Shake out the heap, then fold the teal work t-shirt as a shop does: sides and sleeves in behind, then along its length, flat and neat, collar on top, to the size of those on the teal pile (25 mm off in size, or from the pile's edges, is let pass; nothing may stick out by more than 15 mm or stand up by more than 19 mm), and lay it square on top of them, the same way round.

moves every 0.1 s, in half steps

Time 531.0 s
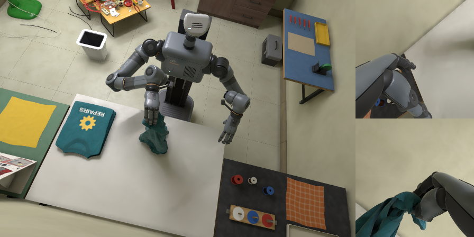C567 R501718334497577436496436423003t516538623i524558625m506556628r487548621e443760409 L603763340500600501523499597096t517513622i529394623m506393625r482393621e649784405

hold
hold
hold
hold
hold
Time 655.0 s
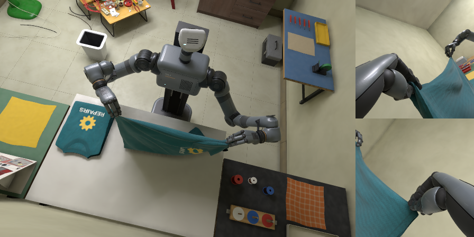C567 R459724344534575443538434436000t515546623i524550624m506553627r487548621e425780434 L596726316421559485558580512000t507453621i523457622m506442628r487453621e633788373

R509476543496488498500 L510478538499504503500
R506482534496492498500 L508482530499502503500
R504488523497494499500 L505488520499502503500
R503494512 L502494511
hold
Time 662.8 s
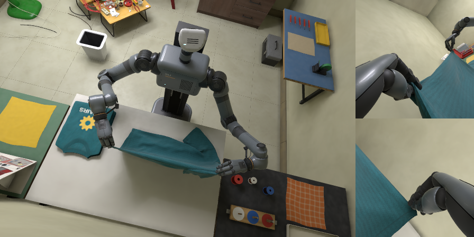C567 R450756315515587453525451417000t514548623i524550624m506554628r487548621e425779428 L590757286427565482563576516000t507453620i523457622m506442629r487453621e625790368

R493526467506508503500 L494524469501496497500
R493526467505508501500 L494524469
R494524466505508501500 L494524469501498497500
R493526465505508501500 L494526469501496497500
R492526466505508501500 L494524469501496497500
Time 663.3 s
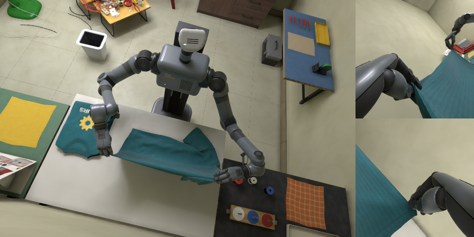C567 R447764304510590458519457412000t514549622i524550624m506554628r487548621e425778422 L588765276429567480565574518000t507453620i523457622m506442629r487453621e623788365

R493524467505508501500 L494524469
R493524467505508501500 L494522469501498497500
R494526466505508501500 L494522469500496496500
R493524465505508501500 L494524469500496496500
R492524466507508500500 L494524469501496497500
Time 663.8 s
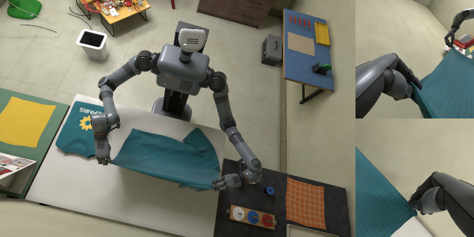C567 R445771295505593463513463408000t514549622i524550624m506554628r487548621e427778414 L586772267431569479566572520000t507453620i523457622m506442629r487453621e621785361

R493524467505508501500 L494522469
R495518475504506502500 L495518475501498497500
R497512483504504502500 L497510483
R498506492 L499504494
R499500498
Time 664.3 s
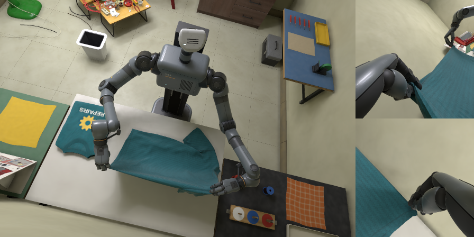C567 R444775290503594466509466406000t514549622i524550624m506554628r487548621e429777409 L585775262432570479567571521000t507453620i523457622m506442629r487453621e619783357

hold
hold
hold
hold
hold
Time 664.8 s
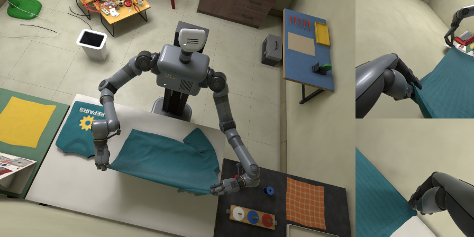C567 R444775290503594466509466406000t514549622i524550624m506554628r487548621e429777409 L585775263432570479567571521000t507453620i523457622m506442629r487453621e619783357

hold
hold
hold
hold
R498500497 L500500496
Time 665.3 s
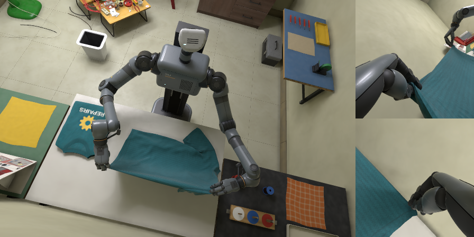C567 R444775290503594466509466406000t514549622i524550624m506554628r487548621e429777409 L584775263432570479567571521000t507453620i523457622m506442629r487453621e619783358

R497502490 L499500494
R496502481 L498502489
R495502480 L497502488
R494502478 L497502488
R494504478 L497502488
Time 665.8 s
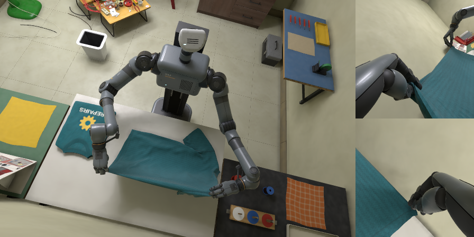C567 R443776284503594466509466406000t514549622i524550624m506554628r487548621e430776405 L584776259432571479567571521000t507453620i523457622m506442629r487453621e618781355

R495504480 L497502488
R494502478 L497502488
R494502478 L497502488
R495502480 L497502488
R496502484 L499502491
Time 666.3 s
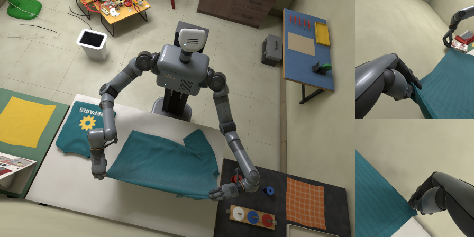C567 R441777278503594466509466406000t514549622i524550624m506554628r487548621e432774400 L583777256432570479567571521000t507453620i523457622m506442629r487453621e617778352

R496500489 L499500494
Rm500480488
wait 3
R500500500
hold
hold
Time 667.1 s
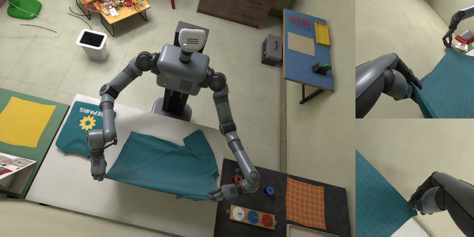C567 R441777277503594466509466406000t514549622i524550624m506554628r487548621e433774399 L583777255432571479567571521000t507453620i523457622m506442629r487453621e617777352

hold
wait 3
R503506498 L505506497
R510514497 L510512494
R517524493 L517516493500498500500
R518528492 L519520494
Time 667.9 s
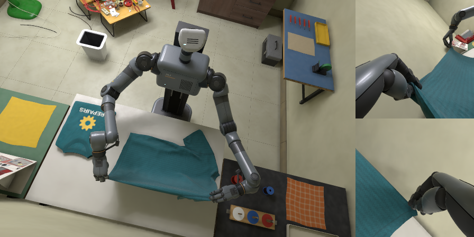C567 R443780276503594466509466406000t514549622i524550624m506554628r487548621e434775399 L585780254432570479567571521000t507453620i523457622m506442629r487453621e617776351

R516526496 L516524496
R512524497502502499500 L511524498
R511522498 L508524502501500497500
R507520500503502501500 L508526507500500496500
R506518503504502500500 L510528513501500495500
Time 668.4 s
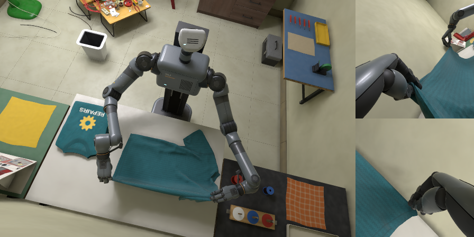C567 R447787276503595468508468406000t514549622i524550624m506554628r487548621e436778398 L588787255434572479569570521000t507453620i523457622m506442629r487453621e618776351

R506518503504500500500 L509526516
R506518503504500500500 L507526521501500497500
R506518503503502501500 L507528524501500497500
R507516505503502501500 L508528526501500497500
R507514508504502500500 L508528526501500497500
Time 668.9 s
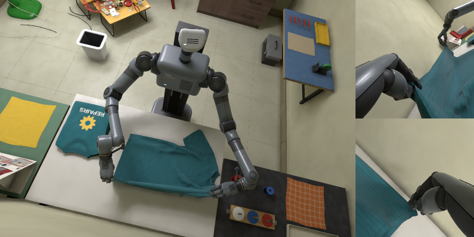C567 R449792277502596471507471404000t514549622i524550624m506554628r487548621e437779399 L590795261436574479570567522000t507453620i523457622m506442629r487453621e619782357

R506514506 L509528527502500496500
R506516506503500501500 L509526527502500496500
R506516506504500500500 L509526527501500497500
R505516509504502500500 L508526526501500497500
R505516509504502500500 L505526525501500497500
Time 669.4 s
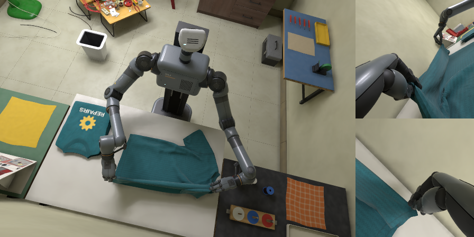C567 R450796278502597475506474404000t514549622i524550624m506554628r487548621e438781400 L592802267438576480572565523000t507453620i523457622m506442629r487453621e621789364

R507516508503502501500 L505524525502500496500
R507516508503502501500 L507524524502500496500
R507516508504502500500 L507524524501500497500
R508516509 L507524524500500496500
R508516509503500501500 L507522524501500495500
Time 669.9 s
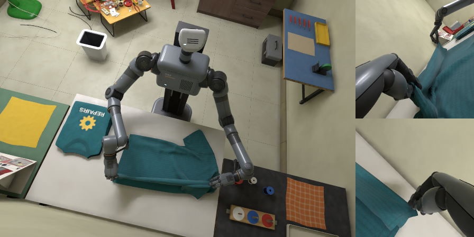C567 R452801281502597478504478403000t514549622i524550624m506554628r487548621e438783401 L594810275441578481575562524000t507453620i523457622m506442629r487453621e622793371

R509516511503502501500 L506522527502500496500
R507518512503502501500 L506522527502500496500
R508518514504502500500 L506522527
R508516514 L506522527501500497500
R508516514503500501500 L506522527502500496500
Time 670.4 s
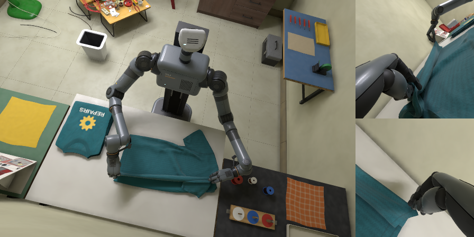C567 R454806285501598481503481402000t514549622i524550624m506554628r487548621e439785403 L596816282444581482577559525000t507453620i523457622m506442629r487453621e623797378

R507516512503502501500 L506518527
R506512510503502501500 L506516522501500497500
R504508507 L504512514
R500504504 L501504506
hold
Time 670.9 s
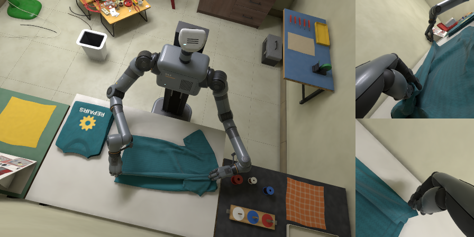C567 R456809287500598482502482402000t514549622i524550624m506554628r487548621e439787405 L597819286445581482578558525000t507453620i523457622m506442629r487453621e624799382

L501500502
hold
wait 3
R502504499 L500502500
R503508498 L500504500
R505514497 L500506500
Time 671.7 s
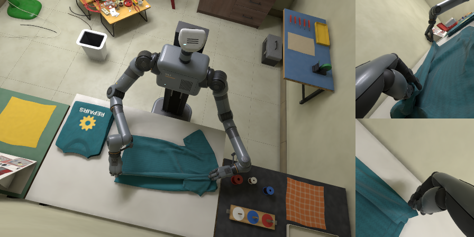C567 R456810287500598482502482402000t514549622i524550624m506554628r487548621e440787405 L597819286445581482578558525000t507453620i523457622m506442629r487453621e624799383

R507518496 L498508501
R507520496 L498510501
R506518494 L500510500
R506514494 L500506500
R505508497 L500504500
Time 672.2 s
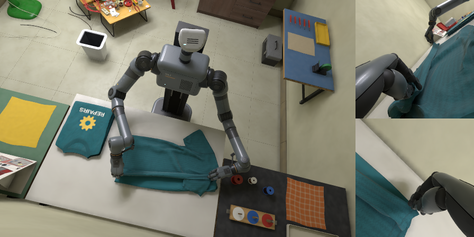C567 R457814285500598482502482402000t514549622i524550624m506554628r487548621e442788404 L596822286445581482578558525000t507453620i523457622m506442629r487453621e624800383

hold
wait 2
L500500500
R500500500 Lt514467481i499518489
Lt512479489i499508495m500513492r499494500
Lt510504500i501485503m500497497r499487500
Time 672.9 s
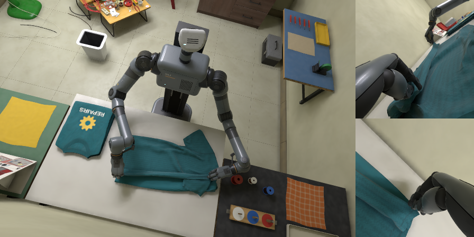C567 R458815285500598482502482402000t514549622i524550624m506554628r487548621e442788405 L596822286445582482578558525000t507452620i523457622m506441629r487451621e623800383

R500500500 Lt507522503i502474504m500490496r498480500
Lt507527504i503471503m500490496r499486500
Lt508526503i502480500m500490498r499490500
Lt504510501i501494499m500496499r499494500
Lt501501500i500501499m500499500
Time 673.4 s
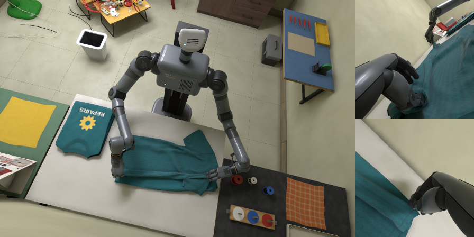C567 R458815285500598482502482402000t514549622i524550624m506554628r487548621e442788404 L596822286445582482578558525036t518480623i526427624m506428624r485430621e624800383

Li500503500m500501501
hold
Lt500499500
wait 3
L514494501
L533488502
L546482499
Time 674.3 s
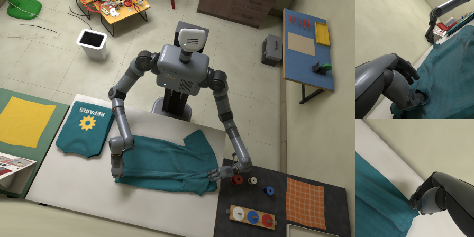C567 R458815285500598482502482402000t514549622i524550624m506554628r487548621e442788404 L600821286445582482578558525031t517477623i526430625m506429625r485429621e625799382

L547476498
L535472496501498497500
L515468494501494495500
L500464484504486491500
L490460474506480487500
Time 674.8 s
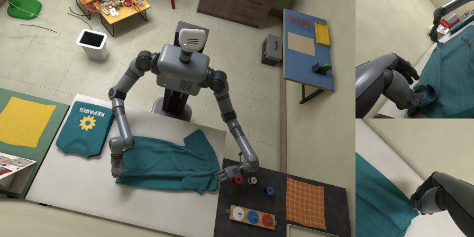C567 R458815285500598482502482402000t514549622i524550624m506554628r487548621e442788404 L607814285448583481578555528031t517477623i526430625m506429625r485429621e629796381

L479458464506478487500
L477462456505478485500
L476474454507478484500
L473486458510476485500
L469494462511476487500
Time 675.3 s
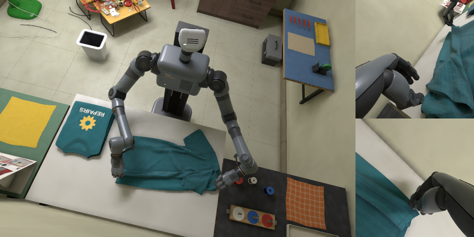C567 R458815285500598482502482402000t514549622i524550624m506554628r487548621e442788404 L602805273466592479576540551031t517477623i526430625m506429625r485429621e628794377

L467498466513476486500
L461498465512476484500
L457498465512476484500
L452498468513476486500
L450500469513478486500
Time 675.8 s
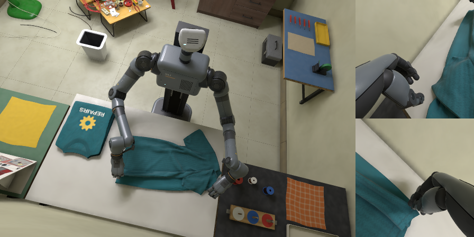C567 R458815285500598482502482402000t514549622i524550624m506554628r487548621e442788404 L593805264482597484568524569031t517477623i526430625m506429625r485429621e623792369

L458500476509482488500
L472498484507488492500
L486500492
L495500499500498500500
hold
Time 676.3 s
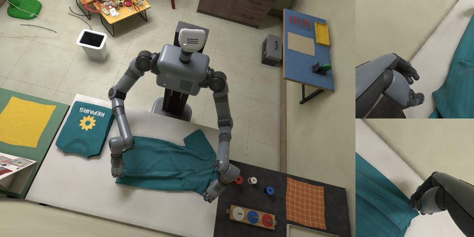C567 R458815285500598482502482402000t514549622i524550624m506554628r487548621e442788405 L585805259492599489561514578031t517477623i526430625m506429625r485429621e619790364

L501500502
hold
hold
L500504500502508499500
L500508500501516497500
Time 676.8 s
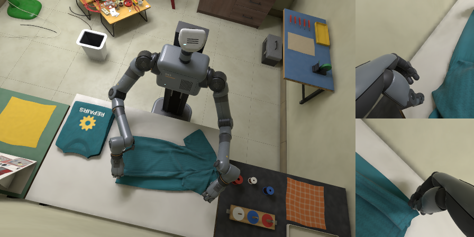C567 R458815285500598482502482402000t514549622i524550624m506554628r487548621e442788404 L585806259492599490564513576031t517477623i526430625m506429625r485429621e619790364

L500514500501522497500
L498518501501528497500
L497520499501530497500
L499520498502530499500
L500520500503530498500
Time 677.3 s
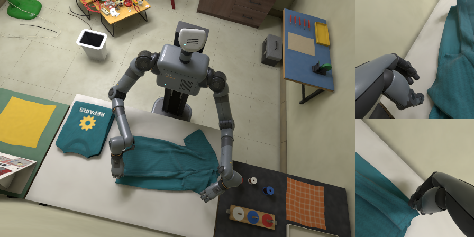C567 R458815285500598482502482402000t514549622i524550624m506554628r487548621e442788404 L584811259492599493582511556031t517477623i526430625m506429625r485429621e619786360

L499518498502530496500
L497518499501530497500
L498520501501530497500
L498520501502530496500
L497518499502530496500
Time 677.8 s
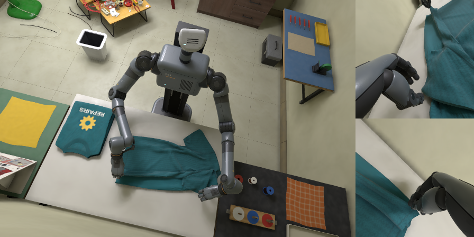C567 R458815285500598482502482402000t514549622i524550624m506554628r487548621e442788404 L584817259493600497595507530031t517477623i526430625m506429625r485429621e617779353

L497520499501530497500
L497520499501528497500
L498516501501522497500
L498510501501516497500
L500504500502508499500
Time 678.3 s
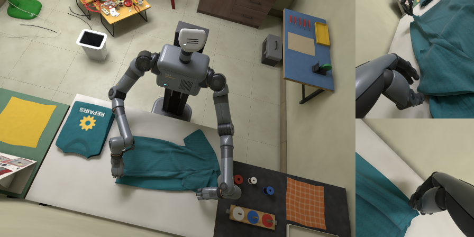C567 R458815285500598482502482402000t514549622i524550624m506554628r487548621e442788404 L583821260495600499599505509031t517477623i526430625m506429625r485429621e611771346

hold
hold
hold
L500502500
L500504500
L500504500
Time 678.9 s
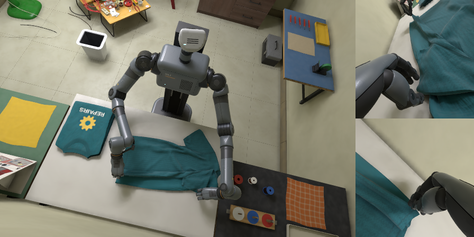C567 R458815285500598482502482402000t514549622i524550624m506554628r487548621e442788404 L584821259495600500599505509031t517477623i526430625m506429625r485429621e610771346

L500504500
L500506500
L498506501
L498504501
L500504500
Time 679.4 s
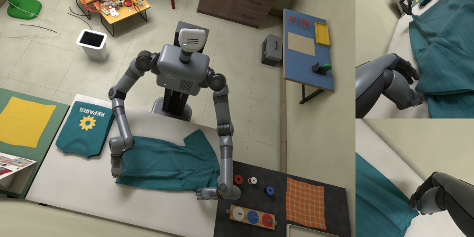C567 R458815285500598482502482402000t514549622i524550624m506554628r487548621e442788404 L584823260495600500599505509031t517477623i526430625m506429625r485429621e610771346

L500506500
L500504500
L500504500
L500504500
L498506501
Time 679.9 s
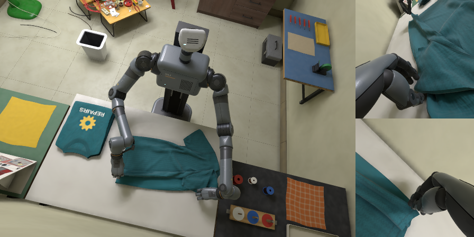C567 R458815285500598482502482402000t514549622i524550624m506554628r487548621e442788404 L584824259495600500599505509031t517477623i526430625m506429625r485429621e610771346

L498506501
L500506500
L500504500
L500504500
L500504500
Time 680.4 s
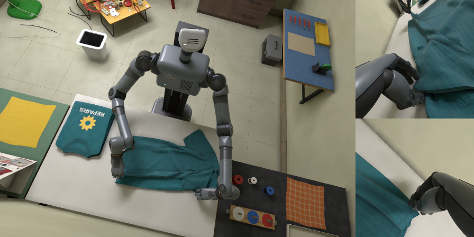C567 R458815285500598482502482402000t514549622i524550624m506554628r487548621e442788404 L583826259495600500599505509031t517477623i526430625m506429625r485429621e609771345

L500504500
L499506503
L499506503
L500506500
hold
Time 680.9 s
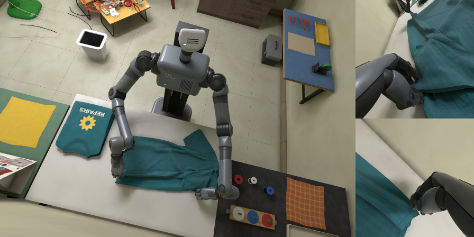C567 R458815285500598482502482402000t514549622i524550624m506554628r487548621e442788404 L583827260495600500599505509031t517477623i526430625m506429625r485429621e609771345

L500504500
L500506500
L500500500
hold
hold
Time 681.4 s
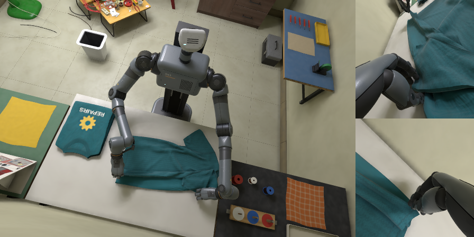C567 R458815285500598482502482402000t514549622i524550624m506554628r487548621e442788404 L583827259495600500599505509031t517477623i526430625m506429625r485429621e608771345

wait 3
Lm500501499r500501500
Lt500496500i500504500m500506499r500506500
Lm500505500
L500502500i500504500m500504500r501506500
Lt500497500i500505500m500504500r501506500
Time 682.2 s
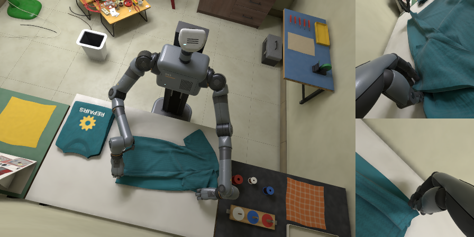C567 R458815285500598482502482402000t514549622i524550624m506554628r487548621e442788404 L583827259495600500599505509023t517474623i525434625m506435624r486436621e608771345

Lt500497500m500505500r501506500
L500504500t500496500i500505500r501506500
Lt500496500i500505500m500505500r501506500
Lt500496500i500505500m500505500r501506500
L498502501t500496500i499505500m500505500r501506499
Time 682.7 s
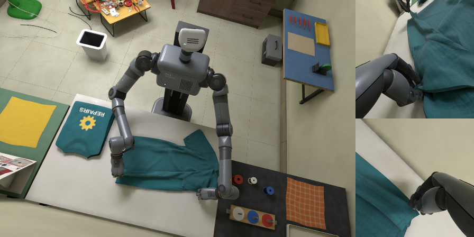C567 R458815285500598482502482402000t514549622i524550624m506554628r487548621e442788404 L583827259495600500599505509011t517469624i525441625m506442625r487445621e608770345

Lt500495500i499506500m500505500r501506499
Lt500495500i499506500m500505500r500506500
Lt500495500i499507500m500505500
Lt500495500i499507499m500505500
L502504499t500494500m500505500
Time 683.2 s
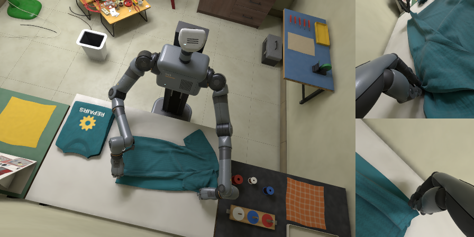C567 R458815285500598482502482402000t514549622i524550624m506554628r487548621e442788404 L583827260495600500599505509000t516464624i524448626m506450625r487452621e608771345

Lt500493500
Lt500495499i500503499m500501499
L500502500t503480493i499514495m500506497
Lt505465483i498523489m500511494
Lt507456474i498528485m500514492
Lm500512493
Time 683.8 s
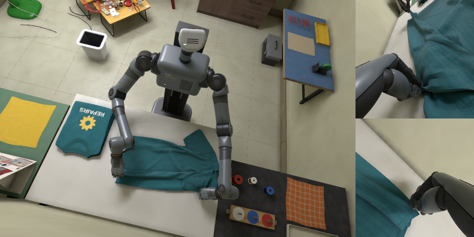C567 R458815285500598482502482402000t514549622i524550624m506554628r487548621e442788404 L583827260495600500599505509000t516462624i524448625m506453624r487452621e608771345

hold
hold
Lt508457475
hold
L500504500
hold
L500502500
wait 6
L499494498500498500500
L500486496498496501500
